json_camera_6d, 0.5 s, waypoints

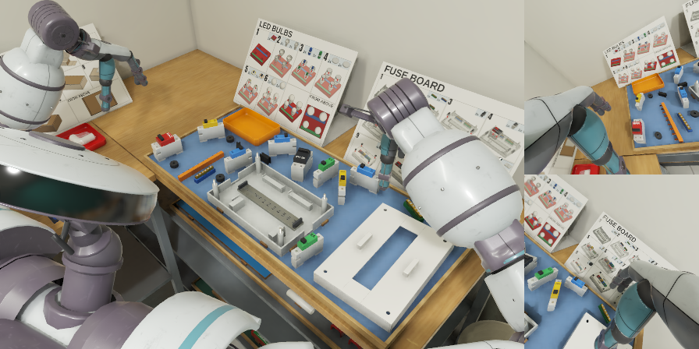R 302 -18 976, 6 76 65, 60 -55 58, 101, tips 22 -4 153, 34 116 155, 9 120 154. L -367 -220 1155, 6 76 65, -46 60 -66, 119, tips 21 13 152, 30 -130 154, 6 -130 154. Camera 824, -6 -76 -65
{"right": {"position": [0.302, -0.018, 0.976], "rotation": [-0.795, -0.358, 0.490, 0.604, -0.547, 0.580], "gripper": 0.101, "thumb": [0.022, -0.004, 0.153], "index": [0.034, 0.116, 0.155], "middle": [0.009, 0.120, 0.154]}, "left": {"position": [-0.367, -0.220, 1.155], "rotation": [0.887, 0.259, -0.381, -0.457, 0.598, -0.658], "gripper": 0.119, "thumb": [0.021, 0.013, 0.152], "index": [0.030, -0.130, 0.154], "middle": [0.006, -0.130, 0.154]}}

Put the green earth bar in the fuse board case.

{"right": {"position": [0.342, 0.017, 1.019], "rotation": [-0.558, -0.517, 0.649, 0.825, -0.431, 0.366], "gripper": 0.062, "thumb": [0.022, 0.017, 0.153], "index": [0.034, 0.096, 0.155], "middle": [0.009, 0.100, 0.154]}, "left": {"position": [-0.367, -0.220, 1.156], "rotation": [0.887, 0.260, -0.381, -0.458, 0.598, -0.658], "gripper": 0.119, "thumb": [0.021, 0.013, 0.152], "index": [0.030, -0.130, 0.154], "middle": [0.006, -0.130, 0.154]}}
